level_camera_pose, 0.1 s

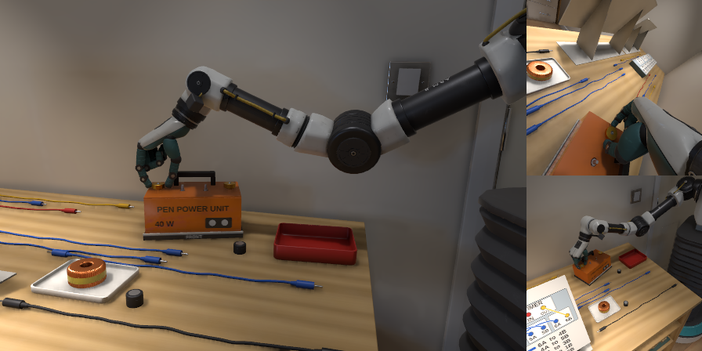R -215 211 800, 0 100 0, -100 0 -9, 15, tips 16 26 124, 15 67 125, 7 45 62, -10 42 56, -22 41 51. Base. Camera 1138, 1 23 97, 100 -3 0
R446553450500600500400500491015t500500500i500500500m500500500r500500500l500500500 B500500500

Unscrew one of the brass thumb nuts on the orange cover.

R446553450500600499408500539014t500501500i500499500m500499501l501499501
